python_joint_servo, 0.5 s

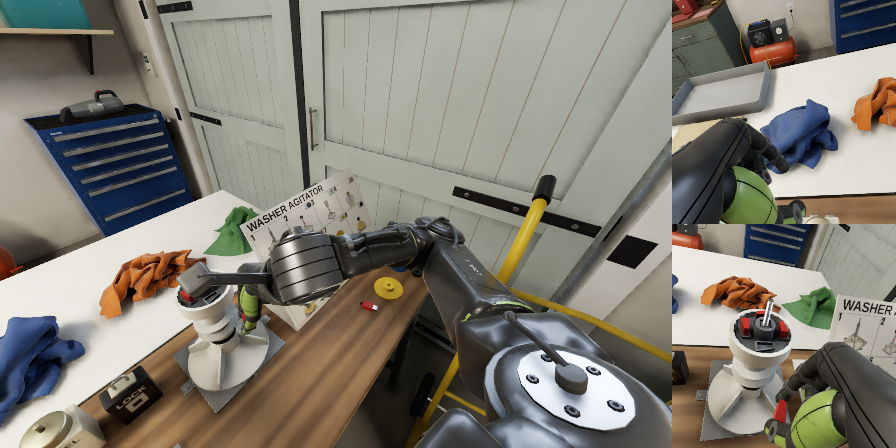R joints 69 42 -59 142 50 -103 102, 387 -88 1028, 8 34 -94, 98 -21 1, 9, tips 15 29 124, 15 60 125, 7 45 62, -10 42 56, -22 41 51. L joints 104 62 -93 121 61 -80 102, 503 247 1062, 20 -28 -94, -82 -57 -1, 18, tips 15 -23 124, 15 -70 126, 6 -43 74, -10 -41 66, -22 -39 60. Torso joints 415. Base. Head -37 35. Camera 92 -53 1401, 65 -49 -58, -60 -80 0
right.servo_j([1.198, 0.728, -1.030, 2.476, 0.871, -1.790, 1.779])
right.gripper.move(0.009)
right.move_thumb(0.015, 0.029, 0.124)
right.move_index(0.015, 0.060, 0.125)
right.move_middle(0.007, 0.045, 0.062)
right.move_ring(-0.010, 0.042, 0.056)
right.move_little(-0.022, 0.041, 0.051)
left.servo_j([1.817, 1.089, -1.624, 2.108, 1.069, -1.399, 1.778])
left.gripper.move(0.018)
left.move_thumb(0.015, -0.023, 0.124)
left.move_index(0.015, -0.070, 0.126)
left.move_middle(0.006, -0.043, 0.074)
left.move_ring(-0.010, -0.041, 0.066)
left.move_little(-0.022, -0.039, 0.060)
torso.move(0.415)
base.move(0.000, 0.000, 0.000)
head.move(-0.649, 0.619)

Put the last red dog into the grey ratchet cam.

right.servo_j([1.673, 0.462, -1.395, 2.208, 1.096, -2.016, 2.457])
right.gripper.move(0.000)
right.move_thumb(0.016, 0.043, 0.120)
right.move_index(0.018, 0.047, 0.121)
left.servo_j([1.817, 1.091, -1.624, 2.110, 1.070, -1.398, 1.779])
left.gripper.move(0.019)
left.move_little(-0.021, -0.039, 0.060)
